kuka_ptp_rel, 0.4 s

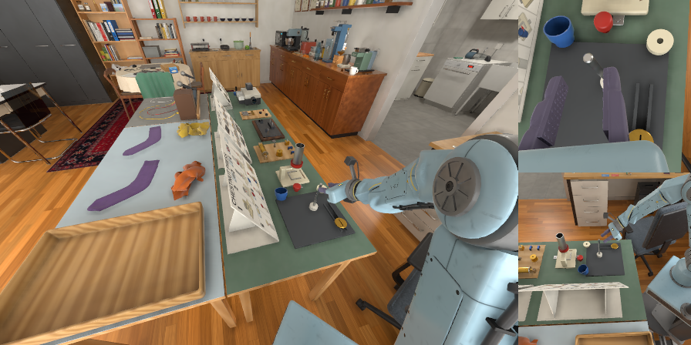R joints -33 20 -23 124 88 52 35, 521 231 967, 41 71 -57, 86 -51 -1, 36. Torso joints 431. Base. Camera 12 228 1425, 64 39 -67, 52 -86 0

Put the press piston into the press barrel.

PTP_REL {A1 -2.04, A2 3.83, A3 0.21, A4 -1.31, A5 4.80, A6 0.37, A7 -2.51}
